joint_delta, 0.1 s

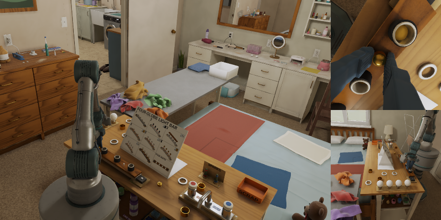R joints -45 34 121 -8 19 120, 378 335 860, 10 4 -99, 92 37 11, 23. Torso joints 187. Base. Camera -488 -788 1863, 72 52 -46, 62 -78 7

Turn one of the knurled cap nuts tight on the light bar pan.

R500501498502502503492 B500500500
